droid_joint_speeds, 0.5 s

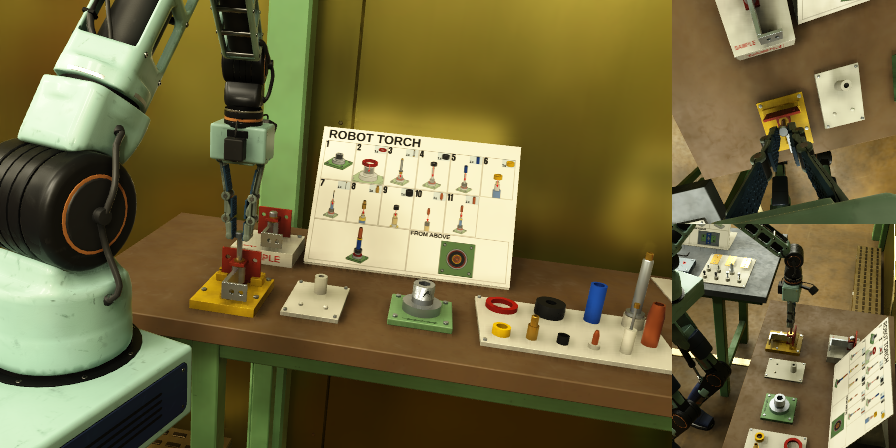R joints 3 30 21 100 -14 52 8, 519 110 126, 1 0 -100, 26 -96 0, 17. Torso joints 323. Camera -369 -448 472, 88 37 -30, 41 -91 9

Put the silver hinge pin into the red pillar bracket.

[-0.01, 0.04, -0.01, 0.02, -0.02, -0.05, 0.01, 0.94, 0.000]
